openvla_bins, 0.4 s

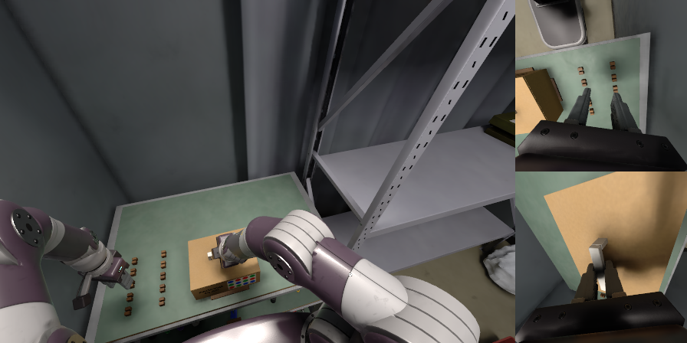R -126 281 764, -33 37 87, 23 92 -30, 18. L -403 327 642, 0 72 69, -100 -6 6, 38. Base. Camera 881, 0 -73 -69

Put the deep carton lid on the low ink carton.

128 129 129 128 128 128 32 128 128 128 128 128 128 103 128 128 128
